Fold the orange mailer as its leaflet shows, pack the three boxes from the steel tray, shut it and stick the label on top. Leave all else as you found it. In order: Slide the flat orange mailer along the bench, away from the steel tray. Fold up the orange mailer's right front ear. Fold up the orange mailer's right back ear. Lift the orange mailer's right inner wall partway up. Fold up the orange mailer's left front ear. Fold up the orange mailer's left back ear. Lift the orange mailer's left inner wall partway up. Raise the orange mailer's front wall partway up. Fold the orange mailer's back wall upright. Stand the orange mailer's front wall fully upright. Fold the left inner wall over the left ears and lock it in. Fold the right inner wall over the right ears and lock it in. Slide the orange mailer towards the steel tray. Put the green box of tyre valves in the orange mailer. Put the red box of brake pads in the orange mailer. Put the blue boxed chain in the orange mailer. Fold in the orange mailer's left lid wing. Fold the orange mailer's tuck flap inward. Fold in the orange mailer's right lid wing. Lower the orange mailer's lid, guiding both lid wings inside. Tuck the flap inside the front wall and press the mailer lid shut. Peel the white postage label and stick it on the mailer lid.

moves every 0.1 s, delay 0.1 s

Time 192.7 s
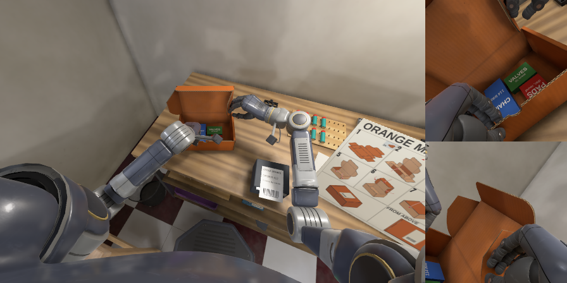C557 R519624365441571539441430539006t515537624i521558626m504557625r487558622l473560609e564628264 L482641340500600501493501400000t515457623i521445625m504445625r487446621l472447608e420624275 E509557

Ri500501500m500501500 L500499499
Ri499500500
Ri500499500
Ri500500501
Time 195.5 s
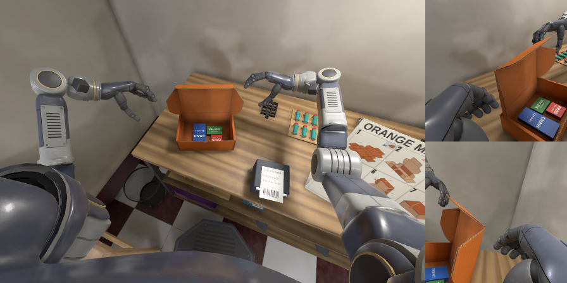C557 R540611378433573491435447555075t515502624i521592626m504592626r487592621l472594608e578600296 L440606355551585488449519416075t515498624i521409626m504408625r487408622l473409608e401612275 E509557

R499495503493497501500 L505504531506513490500
R495496501495498501500 L505503531506513490500e504483532
R490497499497499501500 L506503530506513490500e506480535
R487498498 L507504529507513490500e511478538
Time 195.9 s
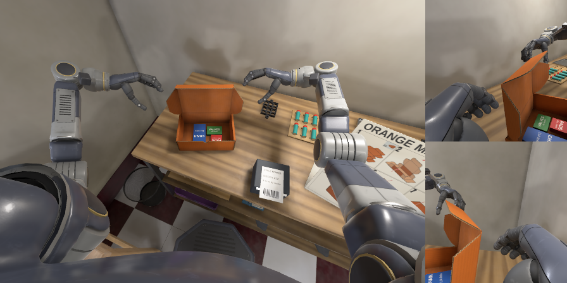C557 R538610379432571481433452557075t515502624i521592626m504592626r487592621l472594608e577590301 L443607369561577483437535430075t515498624i521409626m504408625r487408622l473409608e403606288 E509557

R486499498 L510504526506512490500e515477538
R484500497 L518503517504508494500
R483500497 L527502507502504497500
R483500496500500500500 L534502499
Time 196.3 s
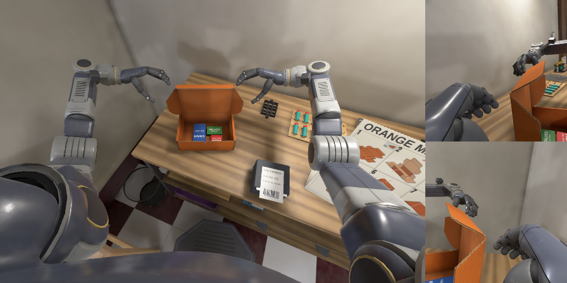C557 R531610378432571480434452557075t515502624i521592626m504592626r487592621l472594608e574593301 L449609379567571479432547444075t515498624i521409626m504408625r487408622l473409608e408598302 E509557

R483500496 L534502495
R490500497 L521501496
R497499498 L508500498
hold
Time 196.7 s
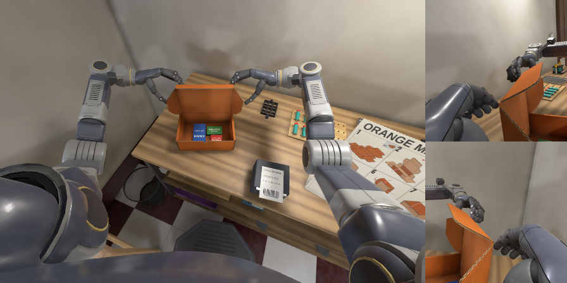C557 R525610378432571480433452557075t515502624i521592626m504592626r487592621l472594608e571596300 L460610378567571479432548444075t515498624i521409626m504408625r487408622l473409608e412602302 E509557

hold
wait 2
R501499497 L500499498
R502499496
L500499498
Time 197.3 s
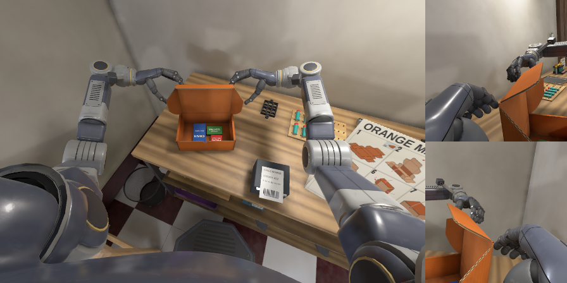C557 R525610378432571480434452557075t515502624i521592626m504592626r487592621l472594608e571596300 L460610378568571479432548444075t515498624i521409626m504408625r487408622l473409608e412602302 E509557

hold
hold
R491501494500501502500 L508501490500496498500
R481502488500502505500 L515503482500493495500
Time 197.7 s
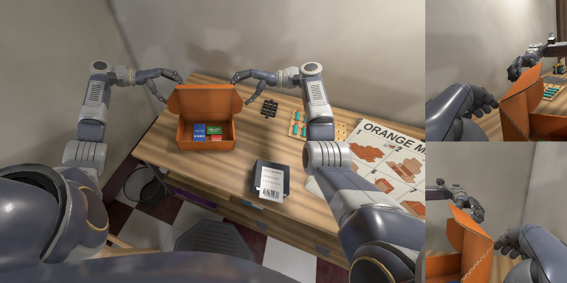C557 R525610377432570480434452557075t515502624i521592626m504592626r487592621l472594608e571597299 L461610378568570479433548443075t515498624i521409626m504408625r487408622l473409608e412602302 E509557

R478503484501501507500 L518503479501496493500e506525476
R480503482503500507500 L519503481504500493500e507518483
R484505482506498506500 L518505483508503495500
R488505482510496504500 L514506482511504497500
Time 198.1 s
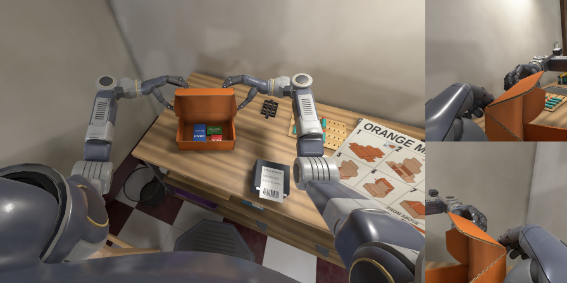C557 R516611371425564483439444556076t515500624i521592626m504592626r487592621l472594608e568607293 L469611370575564485440556443076t515499624i521408625m504408625r487408622l473409608e415613292 E509557

R492506481514495502500t500502500e499513487 L508506481513504498500
R496507480516495501500 L505507480515505499500t501498500
R499509480516495500500t501503500 L504509480516506501500
R499511481515495499500 L503511482515506502500
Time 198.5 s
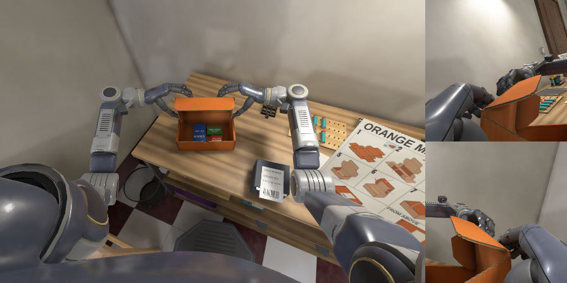C557 R513615364425565491437432539077t515500624i521592626m504592626r487592621l472594608e567614287 L471614363576565494438568460076t515499624i521408625m504408625r487408622l473409608e418619285 E509557

R499513482515494498500 L502513483515506502500t500497501
R499514482515493498500 L502514483515507503500i501501500
R499515483515493497500t500503501 L502515484514507503500
R499516485514493497500i501499500 L502515485513506503500
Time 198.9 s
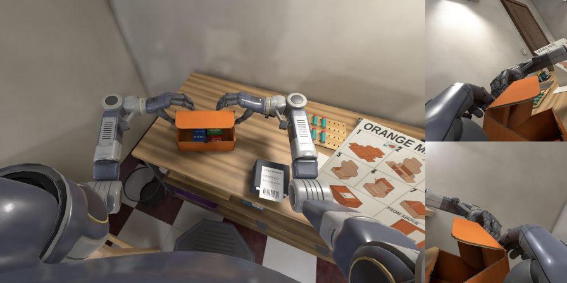C557 R513621357427568500433428517076t515501624i521593625m504592626r487592621l472594608e566618281 L472621356573568502433572482076t515499625i521407625m504408625r487408622l473409608e421622281 E509557

R500510491508496498500 L501509491508504502500t500496500i500502500m500501500r500505500l500503501
Rt500504500i501498499 L501503496503502501500t501493501i500504501m500502500
R500500499500499500500i500498500m500499499r500495500l500495502
Rt501507501i500496501m500498500 L501499499i500505501m500502500r500502500
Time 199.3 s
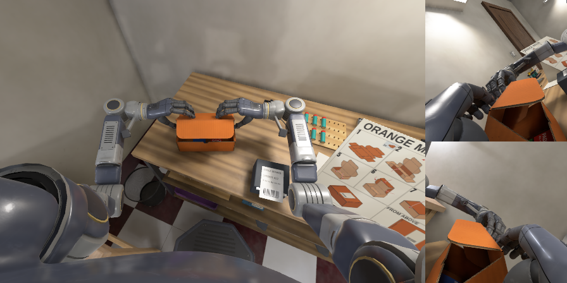C557 R513624354428570504431428506076t515502625i521593625m504592626r487592621l472594608e566620279 L472624354572570506431572493074t515498625i521408625m504410625r487412622l473413610e422624279 E509557

Lt500495500
Rt500508500i500495500m500497500r500497500l500497500
Rt500505500i500495500
Rt500505500i500495500
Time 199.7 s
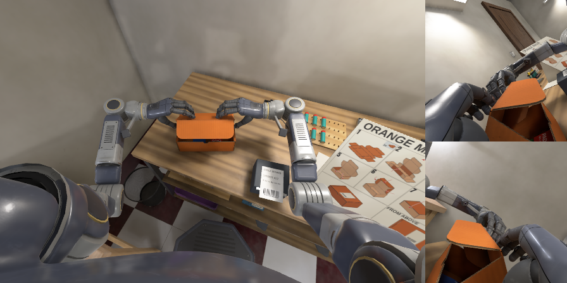C557 R512624354428569503431428506070t515505625i521591625m504589625r487587621l473587609e566619280 L472624354572570505431572493071t515496625i521409626m504411625r487414622l473413610e422624279 E509557

Rt500504500m500498500r500498500l500499500 Lt500496500r500501500l499499499
Rt500502500m500499500 Li500503500l499500499
Rt500501500i500497500 Lt500498500i500502500e490496500
Rt499500500i500498500m500501500 Lt500499500e483492499
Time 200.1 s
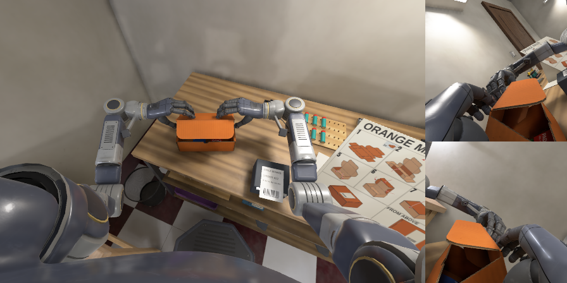C557 R512624354428569503431428506068t515505625i521590625m504587625r487584621l473586609e566619280 L472624354572570505431572493070t515495625i521410626m504411625r487414622l473416610e422624279 E509557

Lt500500499i500501500e481491499
Le481490499
Rt499501500 Le481489500
Lt500499501i500501500m500499500e481488501
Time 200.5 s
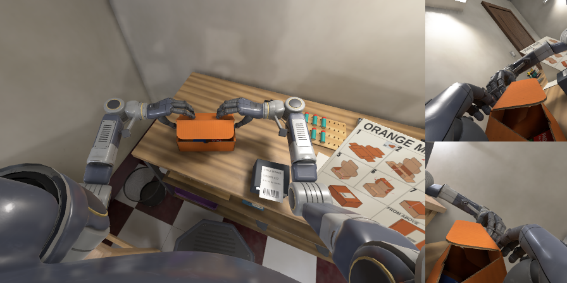C557 R512624354428570503431428506070t515504625i521590625m504588625r487584621l473586609e566619280 L472624354571570505431572493072t515498624i521410626m504411625r487414622l473416611e414620278 E509557

Lt500499501i500500499e481487501
Ri500499500
Rt500501500
Li500500501
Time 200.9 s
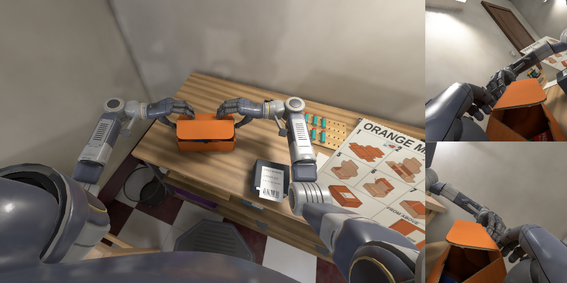C557 R513624354428570503431428506071t515504625i521590625m504588625r487584621l473586609e566619280 L472624354571570505430572493073t515498625i521410625m504410625r487414622l473416611e407616278 E509557

Lt500499500
hold
Rt500501500
R503499499 L497497498t499500500i500499500m500499500r500499500l499495499
R506499499t500499500i500501500r500501500 L492493497i500500499m500503500r500502500
R508500498t500498500i500502500m500502500r500502500l500501500 L490487496499497502500i500508500m500505500l499498499e492496494
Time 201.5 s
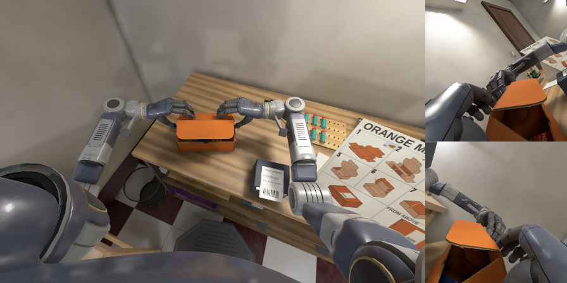C557 R513624354428570503431428506071t515503625i521590625m504588625r487584621l473586609e566619280 L471624354571570505430572493074t515499624i521409626m504410625r487414622l473416611e407616277 E509557

R508500498t500496500i500503500m500504500r500504500l500503500 L489482494497492504500t501500500i500503500l500501499e489496488
R506500498t500495500i500504500m500505500r500505500l500505499 L492482493495489506500i500505500m500505500l500501499
Rt500495500i500505500m500508500r500512500l500510496 L497483494494487507500t500496500i500501500m500501500l500499499
Ri501504500m500506500 L499484495493486507500t500482500i500508499m500504499l499497498
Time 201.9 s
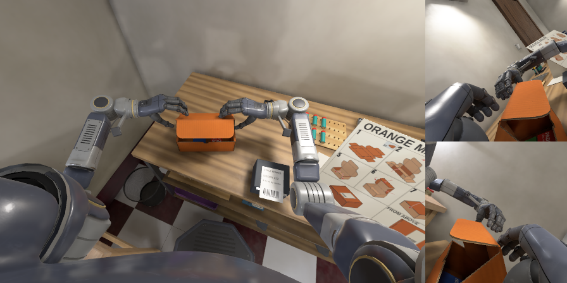C557 R516624354428570503431428506078t515500625i520595625m504592625r487588621l472589609e567619280 L467618352567574509428567483070t515499624i521414626m504415625r488416622l473417611e403614272 E509557

Ri501503500l500506498 L500484495494486507500t500495500i500502500m500501500l499497498
Rl500503499 L501485495494486507500t500496500l499496498
Ri501500501 L502486495494486507500t500501499l500500499e487490493
Ri501499501 L505489495493486507500t500499500l499496499
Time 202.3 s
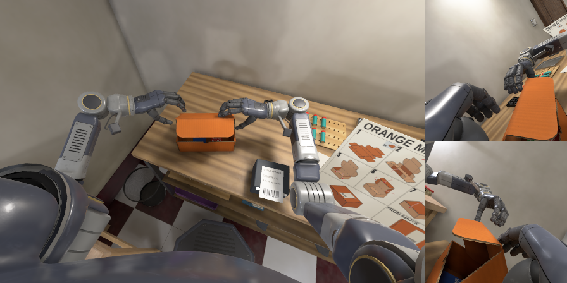C557 R516624354428569503431428506087t515496625i521600625m504597625r487598621l472598606e567619280 L466611350555582514427556461058t515490625i521418625m504417625r488416622l474418611e400613266 E509557

Ri501498501 L507491494493485507500
L510493494495485507500l499495498
Ri500497500 L512496493497485507500
L515498493497485507500l499497499
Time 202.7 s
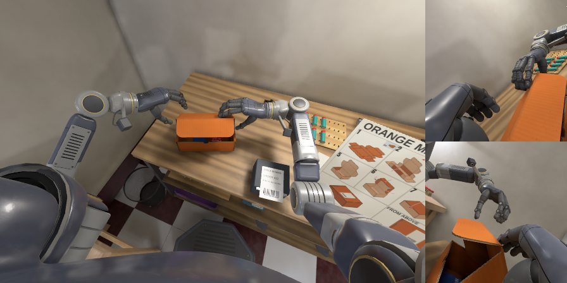C557 R516624354428569503431428506087t515496625i521600626m504597625r487598621l472598605e567619280 L468608349542589517433544440057t515489625i521417626m504417625r487416622l473417611e394608265 E509557

L517500493498484507500
Ri500497500 L520503494498484507500
L522505494498484507500
Ri501497501 L523505494498484507500e515502533
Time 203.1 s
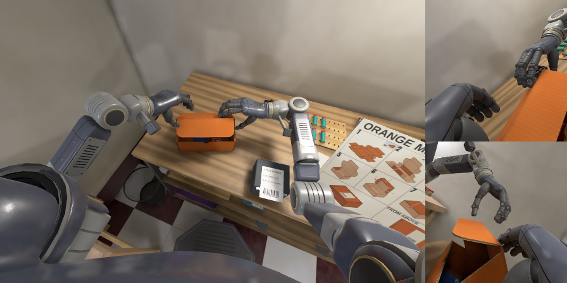C557 R516624354428569503431428506087t515496625i521599625m504597625r487598621l472598605e567619280 L475608346528594522444534424057t515489625i521417626m504417625r487416622l473418611e394607270 E509557

Ri501497501 L522505494498484507500e518501538
L518508497500486505500
Ri500496501 L513511501503489503500
L507514504506494500500
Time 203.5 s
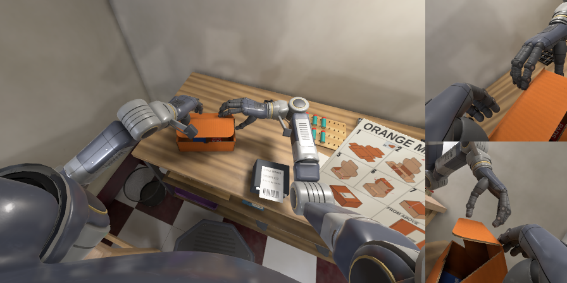C557 R516624354428569503431428506087t515496625i521599625m504597625r487598621l472598605e567619280 L484611344514596525460528413057t515489625i521417626m504417625r487416622l473418611e402608284 E509557

L501516507510498497500
L498516508513499495500
L498514507514500494500
R506497499i500499500 L499516504508501497500
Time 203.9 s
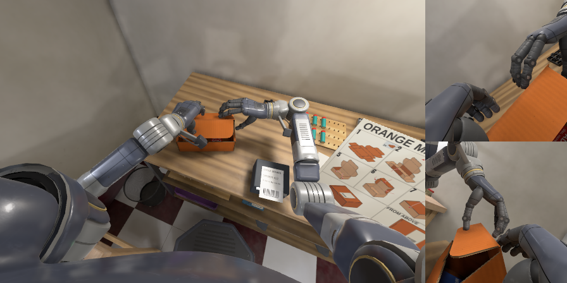C557 R516624354428569503431428506085t515496625i521596626m504597625r487598621l472598605e567619280 L485618348515591538467541415058t515490625i521417626m504417625r487416622l473418611e405616274 E509557

R514495500t500502500m500497500r500497500l500501500 L500520501499500501500t500501500i500499500m500498500r500499500l499495498
R517493499500502499500t500510500i500492499m500489500r500488500l500494503 L501522500492500503500
R516491497498504497500t500511500i500491499m500488500r500487500l500492503 L502522500489500504500
R513489493495508494500t500511500i500491499m500488500r500487500l500489503 L501518502488500505500t499499500i501500500e503494525
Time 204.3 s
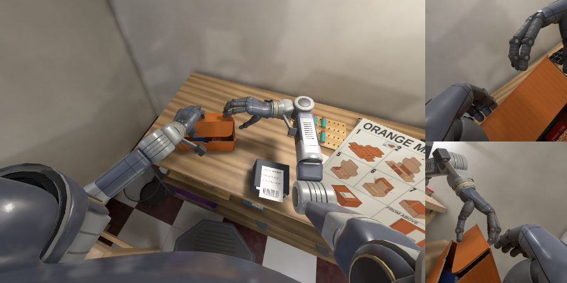C557 R521623354429570504430429507079t515499625i521593626m504594625r487594621l472598606e569619280 L485626349516591539467542416061t516492625i521415625m504416625r487416622l473417611e405617268 E509557

R512487490493511492500t500510500i500488500m500488500r500488500l500488501 L501512503487500506500t499500499i501500500m500498500r500497500l499495499
R511485489493513491500t500510500i500487500m500488500r500488500l500490500 L497506498489500505500
R510484489492513491500t500510500i500488500m500488500r500489500 L491503492492500504500t498497499m500499500
R510484489492513491500t500509500i500495500m500495500r500495500l499492499 L489502489493500503500t498497500l500497499
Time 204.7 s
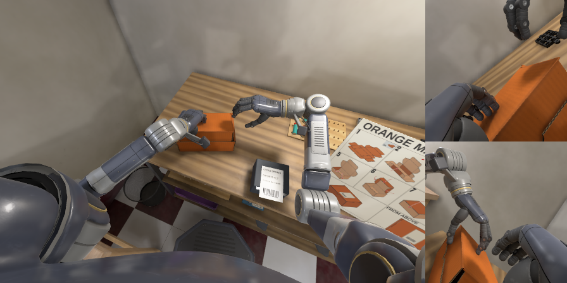C557 R526618351438578508425438524050t515513625i521578625m504578625r487577621l473581610e570622274 L485631349509597523464525410068t516495624i521412625m504413625r487413622l473413610e406615277 E509557

R510485489492514491500t500508500i500496500m500496500r500496500l500497500 L490504488493500503500t500499501
R509485489492514491500t500505499i500496500l500495500 L493510491493500503500i499503500
R509485490492513491500t500501500i500499500r500499500l500498500 L497515494492500503500i499504500m500503500
R509486491492513491500t500507499i500497500m500498500 L500512497494500502500m500504500
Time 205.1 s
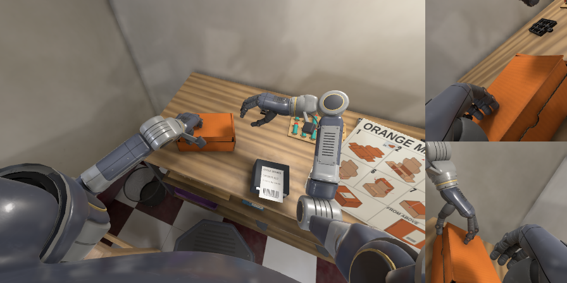C557 R531611346451587509425453547033t515523625i521571625m504571625r487571621l473575609e571624270 L481633345505599514464515408066t514493624i521412625m504411625r487413622l473412610e404614277 E509557

R509487491492513491500t501516496i500492498m500495498 L500504498t500498500i500504500m500504500r500502500l499500500
R509487491493514491500t499500500i500499500m500499500 L500491498t500490500i500510500m500511500r500511500l499508500
R508488491495515491500i500502500m500501500 L500478498t500489500i500512500m500512500r500512500l500509500
R507489491496515491500t499491502i500505501 L500471499t500489500i500512500m500512500r500512500
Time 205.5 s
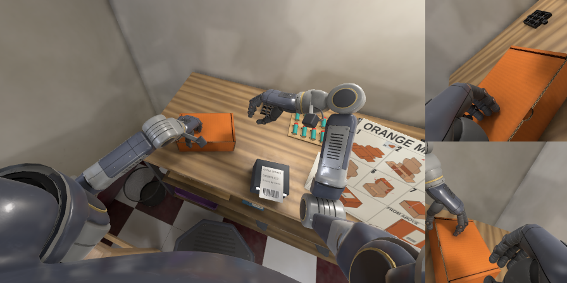C557 R536606343466594507432470566018t516533622i521565624m504567624r487571621l472573609e573622272 L481635344504600508463509407059t515490625i521418625m504415625r487416622l473414610e404613279 E509557

R506489492497515491500e507494506 L501472499t500490500i500510500m500512500r500511500l500507499
R506490493497515492500 L501481499t500491500i500505500m500505500r500506500l500509499
R506491493497515492500 L500492499t500497500i500503500m500505500r500505500
R505491493497516491500 Li501500500m500501500
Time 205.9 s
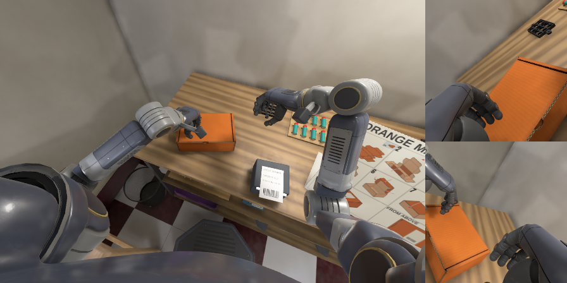C557 R540602340480598509446482582031t515524624i521570625m504570625r487571621l472573609e576620274 L481624344504600508463509407031t515477625i521431625m504430625r487430622l473426609e405610286 E509557

R504491493497516491500 Lt501496499i500504500m500503500
R505491493497515491500 Lt500498500i500501500
R505491494497515492500 Lt500494499i500502500
R503494496499510495500 Lt499500500i500499500
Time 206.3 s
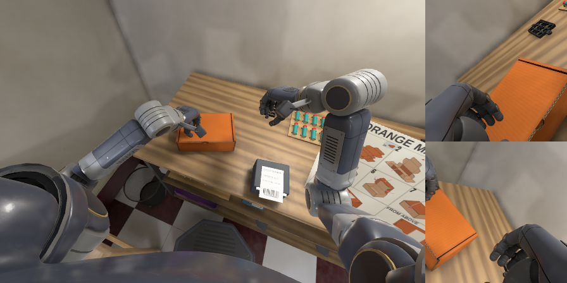C557 R543598337496600507466492594031t515524624i521570625m504570625r487571621l472573609e577616280 L481624344504600508463509407026t515474624i521434625m504432625r487432622l473430609e405610286 E509557

R501498498500504498500 Lt500501500
hold
hold
hold
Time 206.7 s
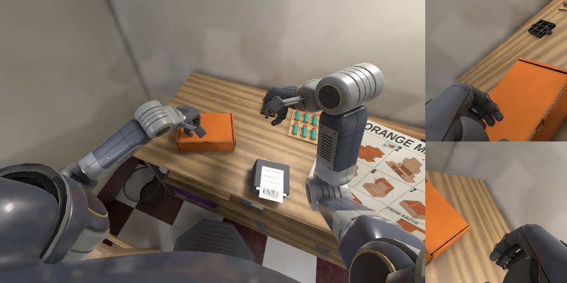C557 R544597336501600506475494597031t515524624i521570625m504570625r487571621l472573609e576614282 L481624344504600508463509407026t515474624i521433625m504432625r487432622l473430609e405610286 E509557

hold
L500500500
R500500500
hold
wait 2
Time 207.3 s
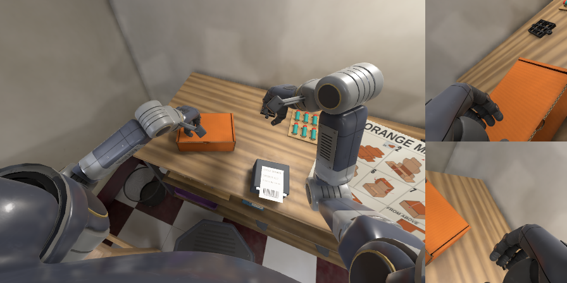C557 R543597337501600506475494597031t515524624i521570625m504570625r487571621l472573609e576614282 L481624344504600508463509407026t515474624i521433625m504432625r487432622l473430609e405610286 E509557

B496501494
B488503481
B478506466
B470509452
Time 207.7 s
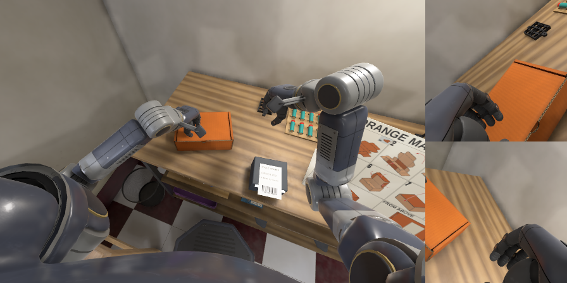C558 R543597336501600506475495597031t515524624i521570625m504570625r487571621l472573609e576614283 L481625343504600508463509407026t515474624i521433625m504432625r487432622l473430609e404610284 E509557

B463511442
B458513434
B456514431
B457514430
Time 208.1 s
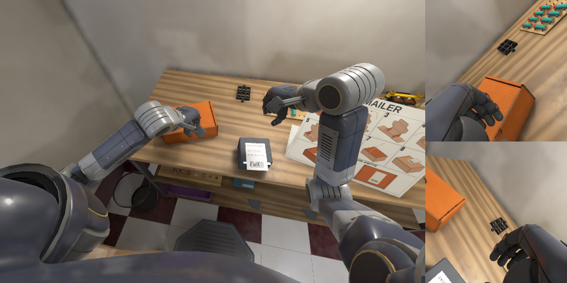C557 R543597336501600506475494597031t515524624i521570625m504570625r487571621l472573609e575614287 L481624344503600508463509407026t515474624i521433625m504432625r487432622l473430609e404610285 E509557

R499500500 B460513434
B464511441
B470509452
B478506465
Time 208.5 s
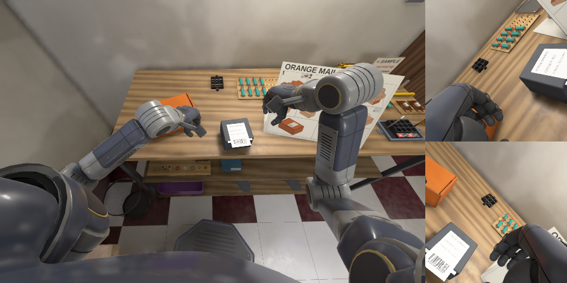C557 R544597337501600506475494597031t515524624i521570625m504570625r487571621l472573609e576614286 L481624344503600508463509407026t515474624i521433625m504432625r487432622l473430609e404610287 E509557

B487503479
hold
hold
hold
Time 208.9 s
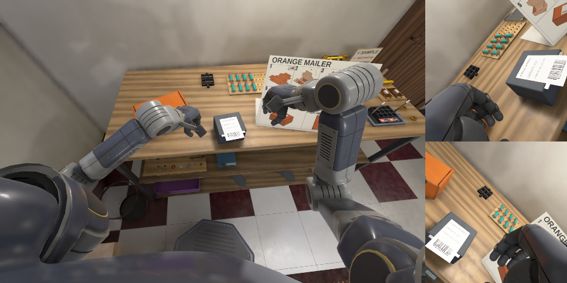C557 R544597337501600507475494597031t515524624i521570625m504570625r487571621l472573609e577614283 L481624345503600509463509407026t515474624i521433625m504432625r487432622l473430609e405610287 E509557

hold
hold
hold
hold
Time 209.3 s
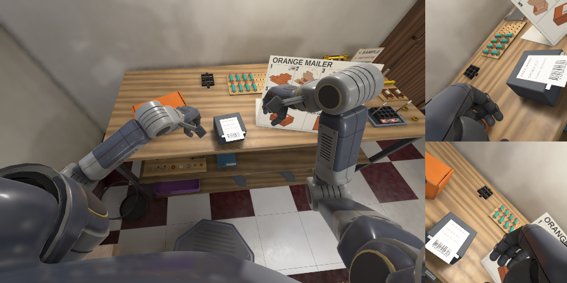C557 R543597336501600506474494597031t515524624i521570625m504570625r487571621l472573609e576614282 L481624344504600508463509407026t515474624i521433625m504432625r487432622l473430609e405610286 E509557

L500500500
hold
hold
Re505498500
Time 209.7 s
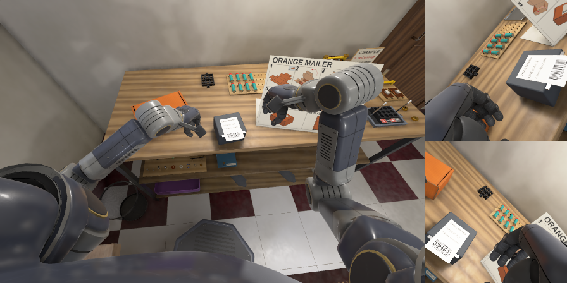C557 R543597337501600506475494597031t515524624i521570625m504570625r487571621l472573609e576614282 L481624344504600508463509407026t515474624i521433625m504432625r487432622l473430609e405610286 E509557

Re517493499
R500499499e528487498
Re532484497
Re533481496
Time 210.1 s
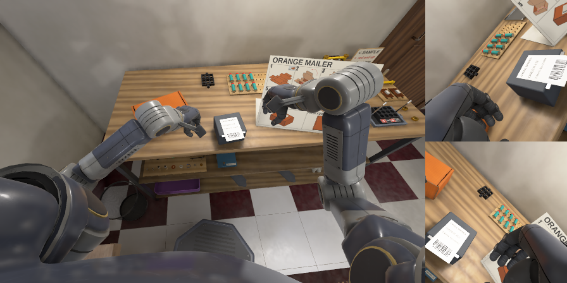C557 R543597337501600506475494597031t515524624i521570625m504570625r487571621l472573609e583611282 L481624344504600508463509407026t515474624i521433625m504432625r487432622l473430609e405610286 E509557

Re533478495
Re532476495
Re531473494
Re530470494
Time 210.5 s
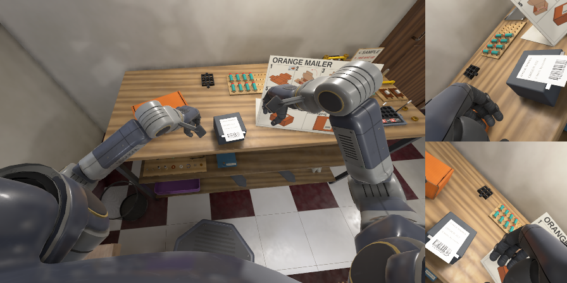C557 R543597337501600506475494597031t515524624i521570625m504570625r487571621l472573609e598602280 L481624344504600508463509407026t515474624i521433625m504432625r487432622l473430609e405610286 E509557

Re520479495
hold
hold
hold
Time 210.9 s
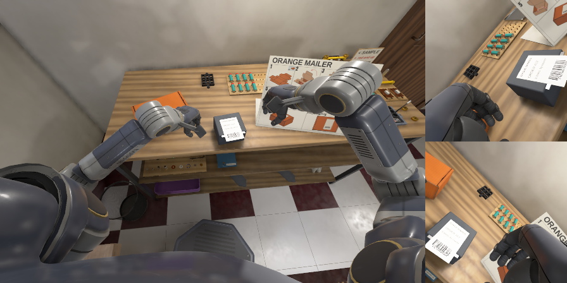C557 R543597337501600506475494597031t515524624i521570625m504570625r487571621l472573609e606593278 L481624344504600508463509407026t515474624i521433625m504432625r487432622l473430609e404610286 E509557

R492506488505504499500 L482499510499506500500
R484512478511508499500 L463499521498512500500
R480514475513510499500 L455498525497514500500
R481515477512510499500e490515497 L455497525497514500500
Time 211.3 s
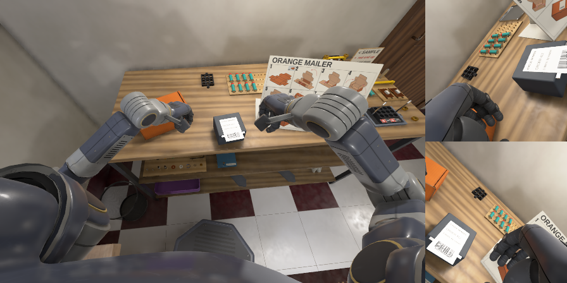C557 R539600331502599517482484597031t515524624i521570625m504570625r487571621l472573609e604597276 L471625350504600505453507412026t515474624i521433625m504432625r487432622l473430609e399607282 E509557

R483518482512508499500e491515495 L456497525498514500500
R486520487513506500500e494517488 L457498525498515499500
R488523493514501503500e503516473 L458498525498515499500
R490526498514496504500e514511461 L458497524498514500500
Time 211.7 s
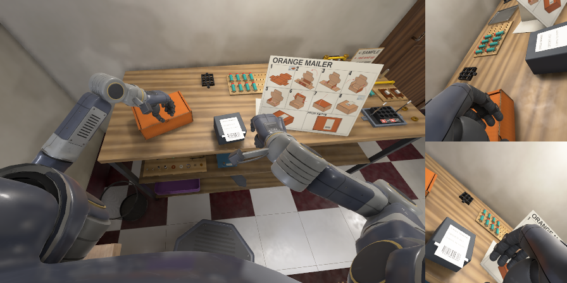C557 R532609325505594535493465594031t515524624i521570625m504570625r487571621l472573609e601604273 L451624361506600500435504424026t515474624i521433625m504432625r487432622l473430609e392599280 E509557

R492529502514494504500e518503459 L459497524498514501500
R492531505514494504500e517497464 L458498525498515501500
R492533506514494504500e512497471 L458499525497515500500
R492534506514493504500e508498478 L459501525497514500500
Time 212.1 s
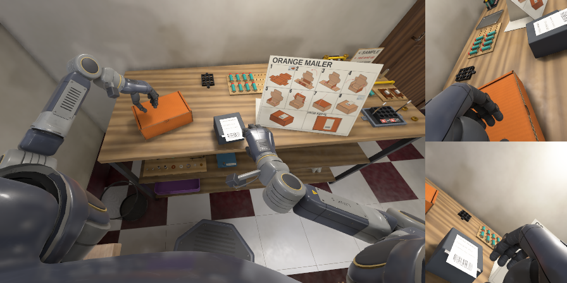C557 R528621328496584554488446583031t515524624i521570625m504570625r487571621l472573609e607607257 L432623373505600495420501440026t515474624i521433625m504432625r487432622l473430609e390591287 E509557

R492533506514493504500e503502483 L465510524499511500500
R493530505513494504500 L474517521500507501500
R495519502508496503500 L486513511
L496504503
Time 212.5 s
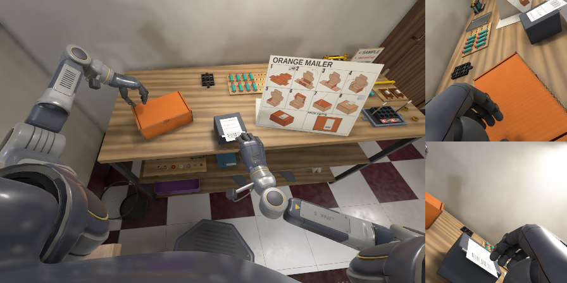C557 R524635331486572568485430570031t515524624i521570625m504570625r487571621l472573609e609608248 L419627382504600492412500452026t515474624i521433625m504432625r487432622l473430609e395583300 E509557

hold
L500499498500500500500
hold
hold
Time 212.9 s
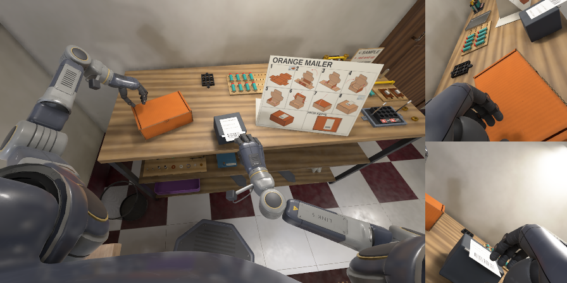C557 R524635331485571569485429569031t515524624i521570625m504570625r487571621l472573609e609608248 L418628382504600492412500452026t515474624i521433625m504432625r487432622l473430609e396583301 E509557

hold
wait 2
L501498498
hold
L501499499
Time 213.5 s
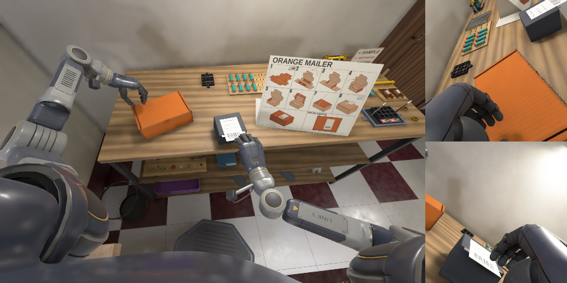C557 R524635331485571569485429569031t515524624i521570625m504570625r487571621l472573609e609608248 L419628382504600492412500453026t515474624i521433625m504432625r487432622l473430609e396583301 E509557

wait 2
R498504510
R496508520
R495507522
R496504519
